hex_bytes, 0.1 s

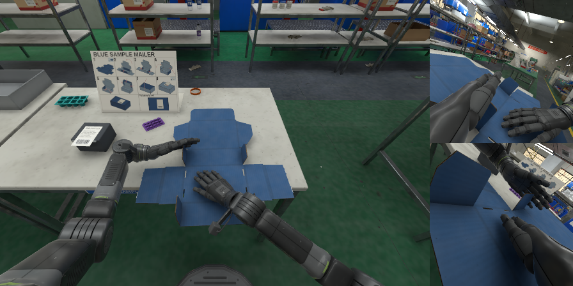R -11 641 304, -15 97 20, -60 -25 76, 30, tips 56 104 74, 27 143 97, 5 154 101, -18 144 98, -40 123 85. L -114 541 396, 78 39 -49, -60 24 -76, 30, tips 55 -104 74, 27 -143 97, 4 -153 102, -18 -146 96, -41 -125 82. Base. Head 0 46. Camera 1405, 0 74 68, 100 0 0

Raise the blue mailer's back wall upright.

800800800800800800D948008008008008008008008008008008008008008008008168558177C67858C4B1C800800800800800800800800800800800800800800800800800800800800
